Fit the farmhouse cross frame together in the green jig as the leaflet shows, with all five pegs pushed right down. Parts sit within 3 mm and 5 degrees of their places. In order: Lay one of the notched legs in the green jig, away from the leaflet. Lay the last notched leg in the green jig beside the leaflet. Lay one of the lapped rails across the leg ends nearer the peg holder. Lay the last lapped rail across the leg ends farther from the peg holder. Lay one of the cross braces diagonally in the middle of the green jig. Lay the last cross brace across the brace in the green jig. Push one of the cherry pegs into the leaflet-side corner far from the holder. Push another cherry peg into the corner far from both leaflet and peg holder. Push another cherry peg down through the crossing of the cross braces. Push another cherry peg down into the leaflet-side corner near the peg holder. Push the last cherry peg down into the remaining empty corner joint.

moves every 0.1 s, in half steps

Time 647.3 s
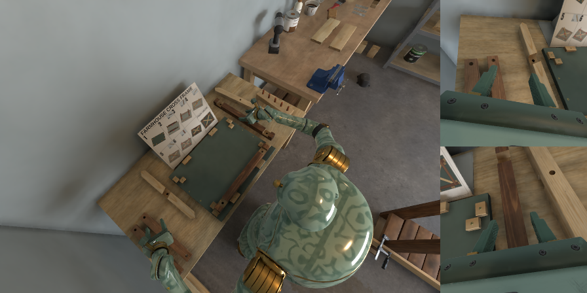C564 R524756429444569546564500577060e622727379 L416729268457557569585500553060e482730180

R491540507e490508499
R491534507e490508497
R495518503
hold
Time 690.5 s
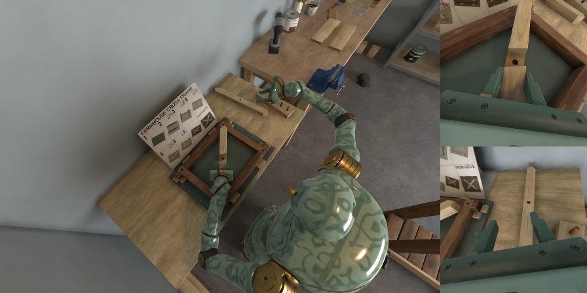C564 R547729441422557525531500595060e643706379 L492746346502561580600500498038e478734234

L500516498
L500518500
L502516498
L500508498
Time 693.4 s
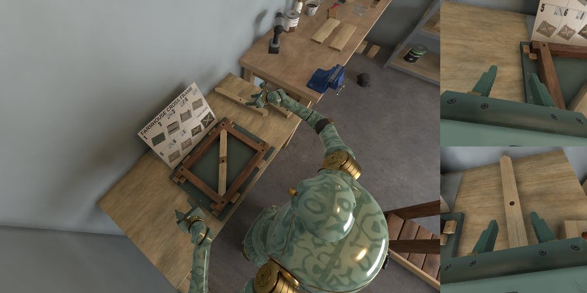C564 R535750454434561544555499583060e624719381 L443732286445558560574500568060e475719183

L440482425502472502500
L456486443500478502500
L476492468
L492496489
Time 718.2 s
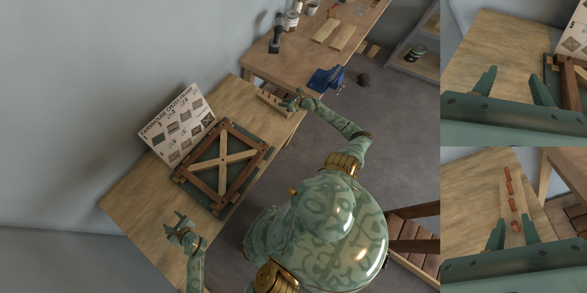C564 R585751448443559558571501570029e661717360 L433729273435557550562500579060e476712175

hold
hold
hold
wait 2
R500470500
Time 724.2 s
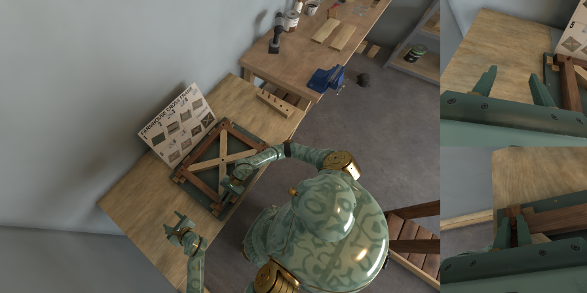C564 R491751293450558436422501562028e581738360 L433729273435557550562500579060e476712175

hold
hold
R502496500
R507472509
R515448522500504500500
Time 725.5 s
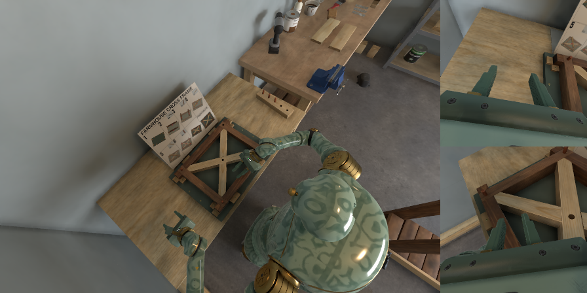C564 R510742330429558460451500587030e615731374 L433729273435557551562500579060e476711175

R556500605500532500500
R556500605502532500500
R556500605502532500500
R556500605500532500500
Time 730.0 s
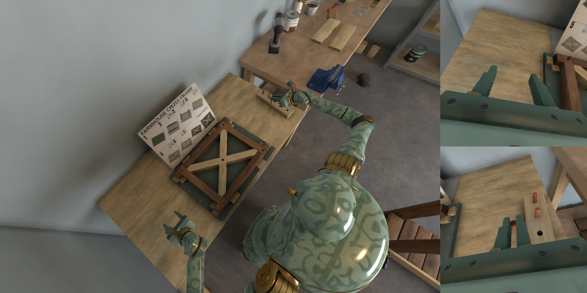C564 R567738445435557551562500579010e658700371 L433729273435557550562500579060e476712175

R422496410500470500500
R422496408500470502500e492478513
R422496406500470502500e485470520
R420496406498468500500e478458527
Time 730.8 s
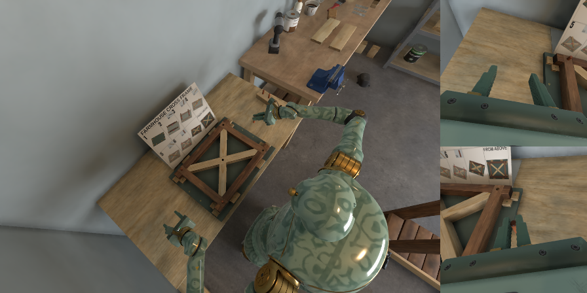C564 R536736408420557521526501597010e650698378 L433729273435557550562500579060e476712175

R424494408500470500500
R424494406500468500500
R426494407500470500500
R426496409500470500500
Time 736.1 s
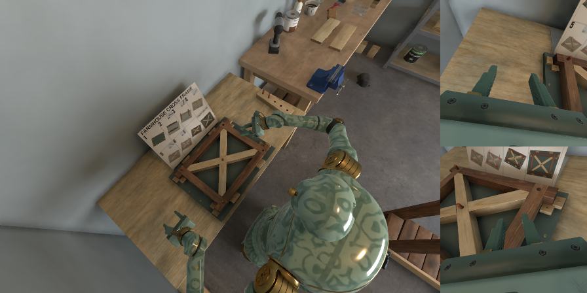C564 R520743394417556504505501600030e637715378 L433729273435557551562500579060e476712175

R571498601502532500500
R569498599500530502500
R569500599502530502500
R571500599502530500500
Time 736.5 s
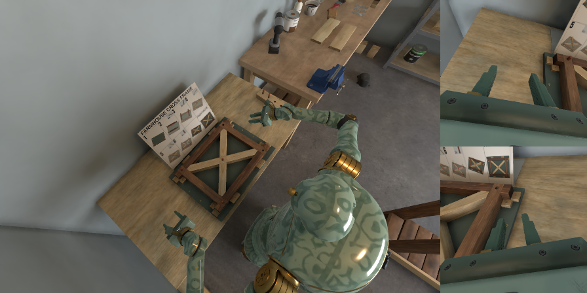C564 R535743415419555522527500596030e647706377 L433729273435557551562500579060e476712175

R571500599500532500500
R571498599500532500500
R573500599502530500500e513486496
R573500599502530500500
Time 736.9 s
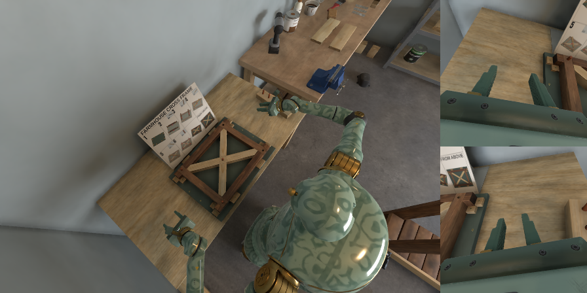C564 R550742436426554540547500588030e651700377 L433729273435557551562500579060e476712175

R573500599500532500500
R573498599500532500500
R572500593500530500500
R560502577502524500500
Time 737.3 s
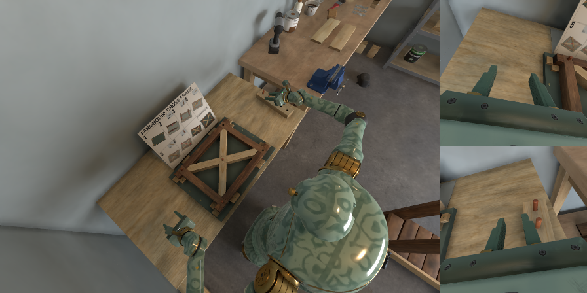C564 R565742456436554555565500576030e651700377 L433729273435557551562500579060e476712175

R542502557502518500500
R522500529500510500500
hold
hold
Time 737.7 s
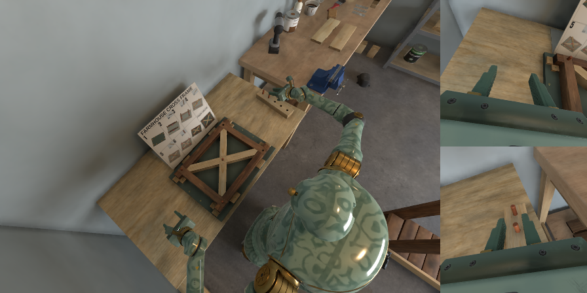C564 R570743464441554560571500570030e650702377 L433729273435557550562500579060e476712175

hold
hold
hold
R498500498
hold
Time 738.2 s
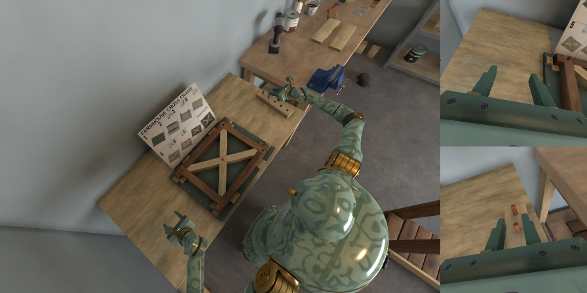C564 R570743464441554560571500570030e650702377 L433729273435557550562500579060e476712175

hold
hold
R497518506
R492536511500502500500
R490542511
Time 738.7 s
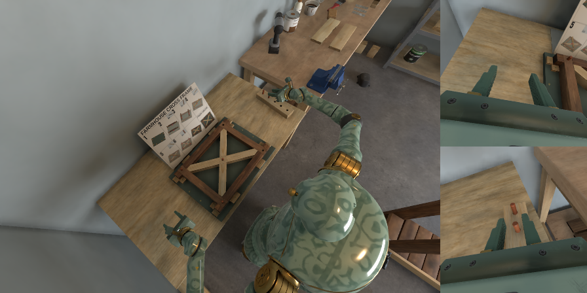C564 R570745464441554560571500570030e648706377 L433729273435557551562500579060e476712175

R491536509
R493520505
R498506502500500502500
hold
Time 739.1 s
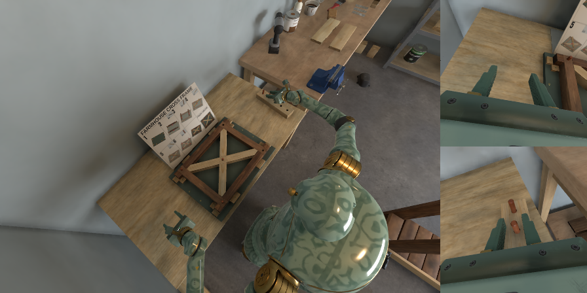C564 R568751466441554560572500570030e645710377 L433729273435557550562500579060e476712175

R502500498500500500470
hold
hold
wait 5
R502498500
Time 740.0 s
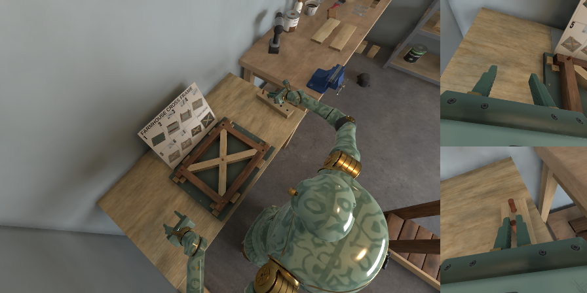C564 R568751466441554560572501570010e645710377 L433729273435557550562500579060e476712175

R504498501
hold
hold
hold
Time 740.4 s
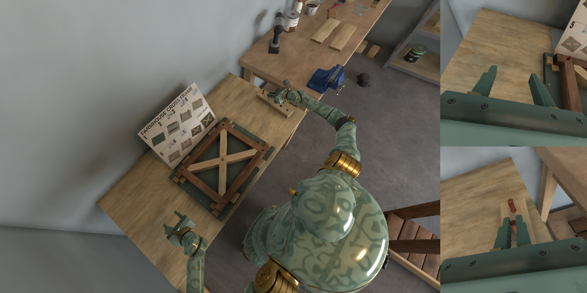C564 R568751466441554560572501570010e645710377 L433729273435557550562500579060e476712175

R500470500
R496444497
R473434480500494500500
R445444460500486500500
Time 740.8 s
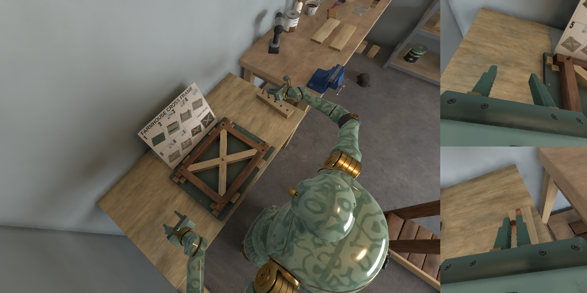C564 R565741464439554559570501572010e647705378 L433729273435557550562500579060e476712175

R423464447500480500500
R412482439500478500500
R406494434500478500500
R407494432500476500500
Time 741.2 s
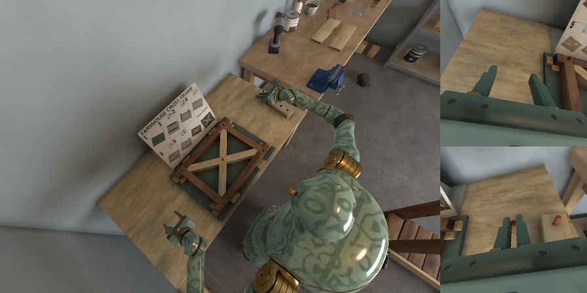C564 R546737451431554549558500581010e642707379 L433729273435557550562500579060e476712175

R409494433500476502500
R409494433498476502500
R408494434498478500500
R408492434500478500500
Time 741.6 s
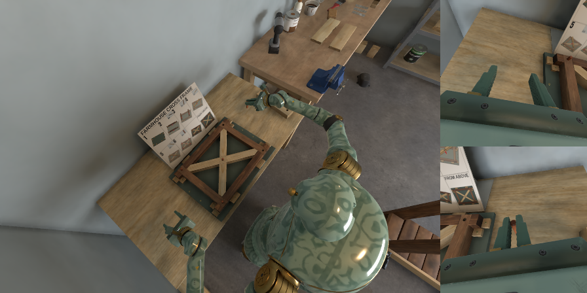C564 R529736439425554538545501589010e633713381 L433729273435557550562500579060e476712175

R411494433500478500500
R409494433500476500500
R408492434500476502500
R410492435500478502500
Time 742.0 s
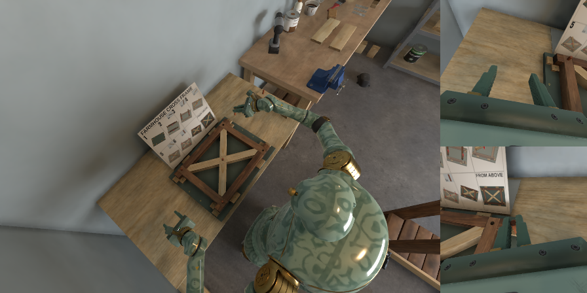C564 R507735423419554523528501596010e620717383 L433729273435557550562500579060e476712175

R413496433500478500500
R418500438500480500500
R440516455500486500500
R467532475500492500500
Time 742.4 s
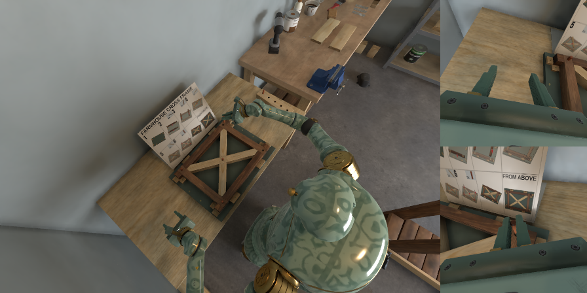C564 R492737412417554513516500599010e606719382 L433729273435557550562500579060e476712175

R489526490
R498510498
hold
hold
R502506500
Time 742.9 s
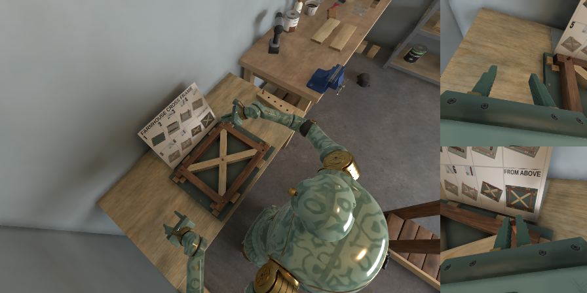C564 R492739411417554512515501599010e605721381 L433729273435557550562500579060e476712175

R502516502500498502500
R500524500
R500526500500500500500
R502532500
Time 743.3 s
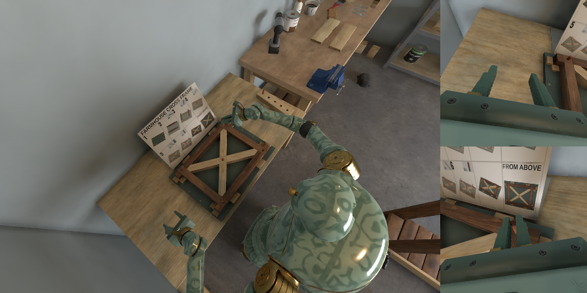C564 R491744411416554512514501599010e605723380 L433729273435557550562500579060e476712175

R502532500
R502532500
R502532500
R500520500
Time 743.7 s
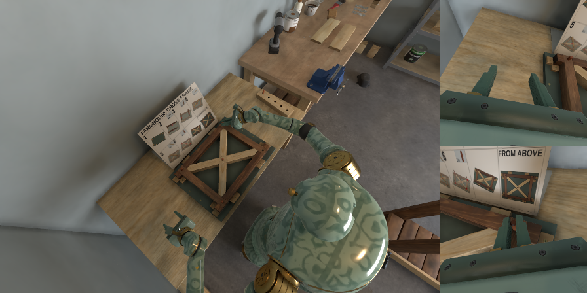C564 R492750411416554512514501599010e605725378 L433729273435557550562500579060e476712175

hold
hold
hold
R502504500500500500520
hold
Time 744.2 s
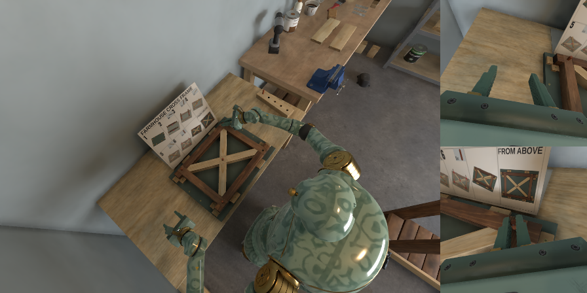C564 R492751411416553512514501599018e605726378 L433729273435557551562500579060e476712175

hold
hold
R504488501
R512464502500502498500
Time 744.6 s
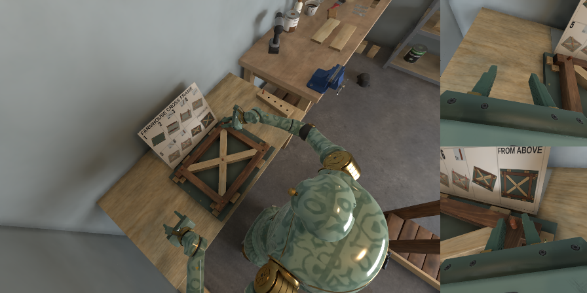C564 R492751411416553512514501599030e605725378 L433729273435557550562500579060e476712175

R532448519500508498500
R559458543498520498500
R578478566498528500500
R584490577500532500500
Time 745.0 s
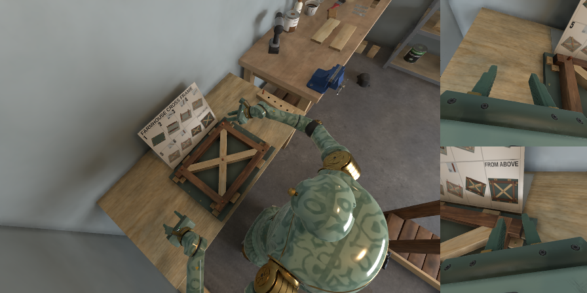C564 R503743420419554522527501596030e614721381 L433729273435557551562500579060e476712175

R584498579500532498500
R586498577498532498500
R586500577498534498500
R586500577500534498500
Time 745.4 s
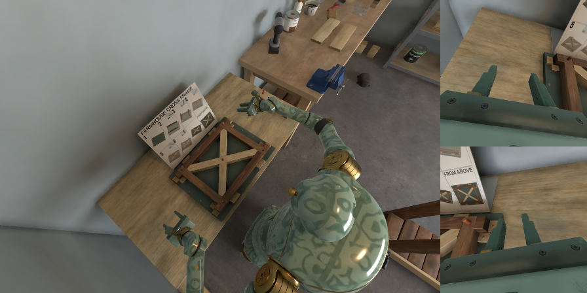C564 R520743436427555540549501587030e625718381 L433729273435557551562500579060e476712175

R586500579500534498500
R588498579498534498500
R588498577498534498500
R588500575500532498500
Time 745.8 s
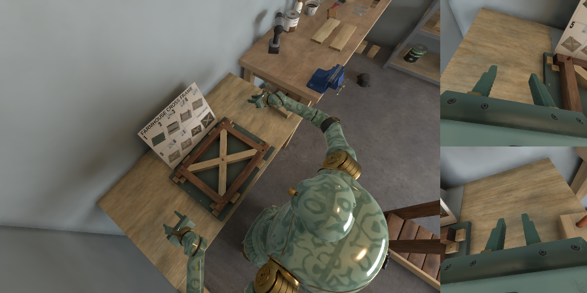C564 R538743453439557556568501573030e631715381 L433729273435557551562500579060e476712175

R586500577500532498500
R586500575498534498500
R577498568498532498500
R565498554500526498500
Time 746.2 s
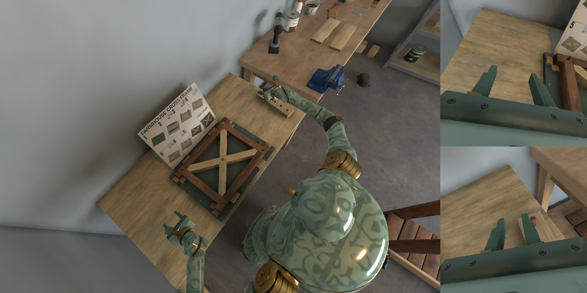C564 R554743467453558566582501557030e633713381 L433729273435557551562500579060e476712175

R544500534500516498500
R520500515
hold
hold
hold
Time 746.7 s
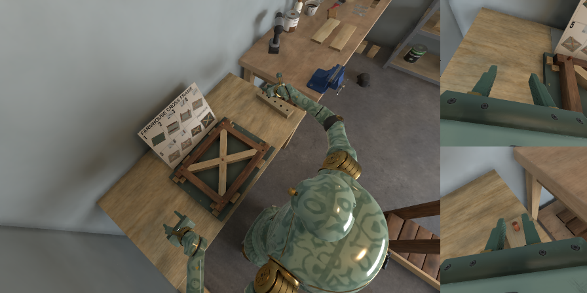C564 R561743473460558571587500549030e633713381 L433729273435557550562500579060e476712175

hold
hold
R498498500
hold
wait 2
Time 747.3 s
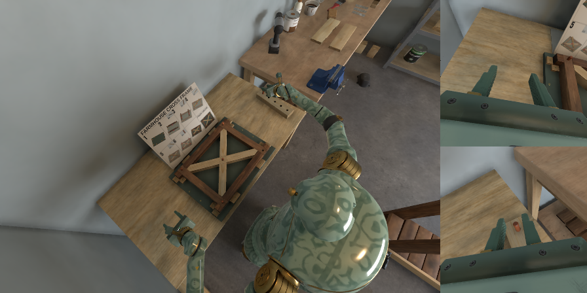C564 R561743473460558571587500549030e633713381 L433729273435557550562500579060e476712175

R497516504
R494534511
R492542513
R494536511500502502500
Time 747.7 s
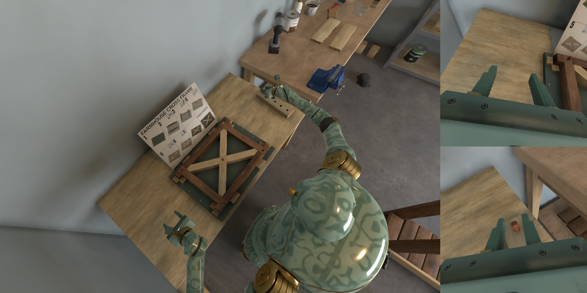C564 R560750475460558571587500549030e629716381 L433729273435557550562500579060e476712175

R497520506
R500504502500500500500
hold
R500498498500500500470
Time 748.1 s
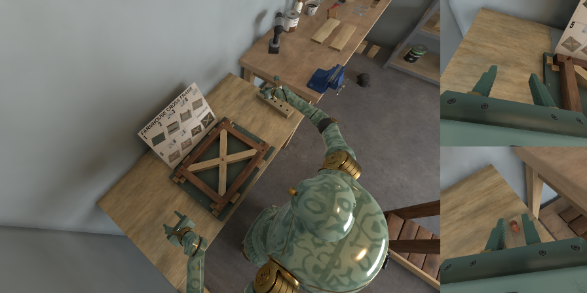C564 R560751476460558571587501549030e628717381 L433729273435557550562500579060e476712175

hold
hold
hold
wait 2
R502470500
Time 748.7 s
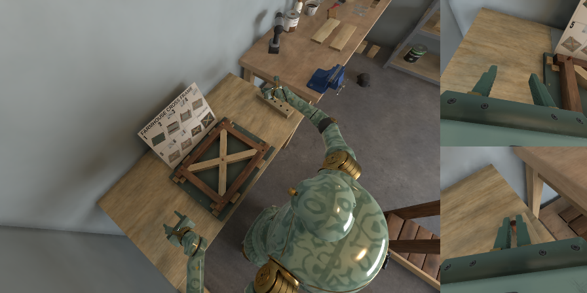C564 R560751475460558571587501549010e628717381 L433729273435557550562500579060e476712175

R501442494500498500500
R497432467500488500500
R489446436500474500500
R486466413500466500500
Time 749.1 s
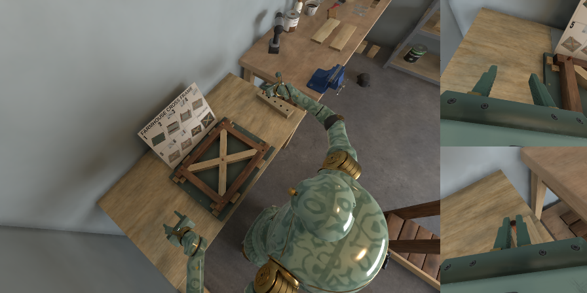C564 R559740469454558567583500556010e635711381 L433729273435557551562500579060e476712175

R484484401500462500500
R483494395500460500500e567454481
R483496393500458500500e559444484
R485496395498458500500e548438487
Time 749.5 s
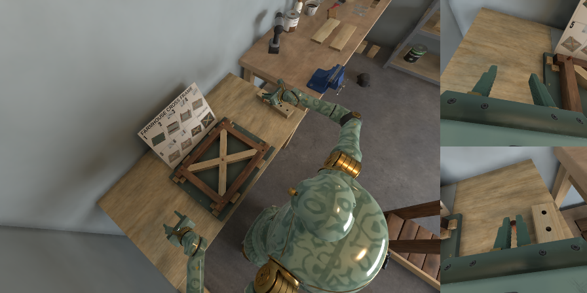C564 R556737448438558553565500576010e649701378 L433729273435557551562500579060e476712175

R483496395498460502500e539462483
R483496395498460502500e534498476
R487498395500460500500
R489496393500460500500
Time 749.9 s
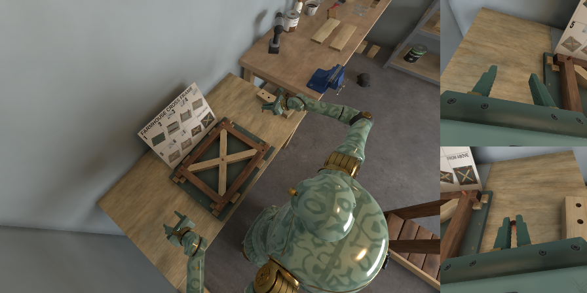C564 R553736427426558533541500591010e656698373 L433729273435557550562500579060e476712175

R489494391500460500500
R489494391500458500500
R489496393498458502500
R489498393498460502500
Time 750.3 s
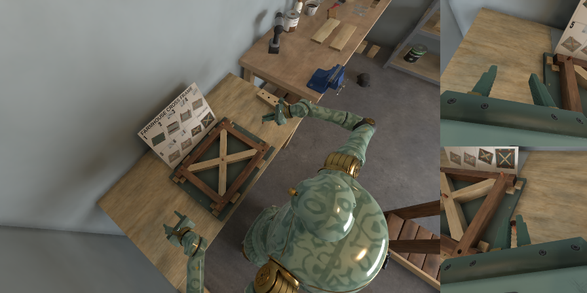C564 R551735407420558514517500599010e660703368 L433729273435557550562500579060e476712175

R491496392500460500500
R491494392500460500500
R491496392498458500500
R493498392498458500500
